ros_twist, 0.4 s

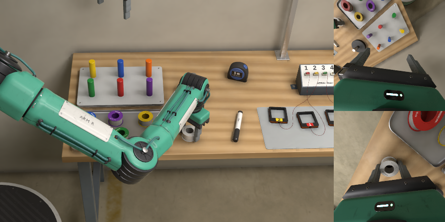R 593 -456 15, -1 0 -100, -1 100 0, 50. L 612 -98 327, 0 0 -100, 0 100 0, 110. Camera -392 -1207 1354, 53 46 -71, 67 -74 2

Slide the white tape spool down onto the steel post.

right_twist: {linear: {x: 0.000, y: 0.000, z: 0.004}, angular: {x: 0.00, y: -0.01, z: 0.00}}
right_gripper: {position: 0.038}
left_twist: {linear: {x: 0.000, y: 0.000, z: 0.000}, angular: {x: 0.00, y: 0.00, z: 0.00}}
left_gripper: {position: 0.110}
